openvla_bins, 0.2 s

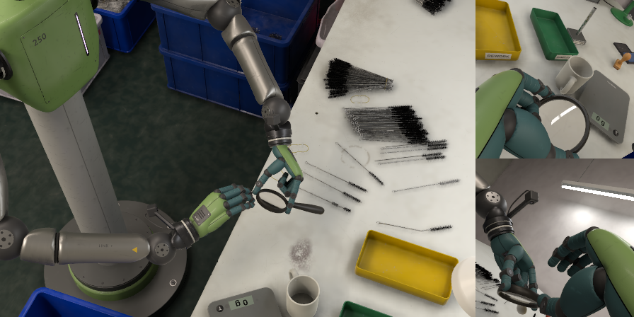R 5 102 1556, 75 -6 66, 40 -76 -52, 39, tips 15 20 124, 21 73 125, 4 75 126, -12 75 122, -28 77 109. L 89 101 1628, -49 87 2, -86 -49 16, 54, tips 15 0 125, 15 -93 127, 6 -44 63, -11 -43 56, -22 -42 51. Camera 2227, -4 -60 -80

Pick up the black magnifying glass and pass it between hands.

140 125 139 120 127 124 107 128 128 128 128 128 128 128 128 128 128 128 128 128 128 128 130 126 123 124 124 132 102 128 128 128 128 128 128 128 128 128 128 128 128 128 128 128
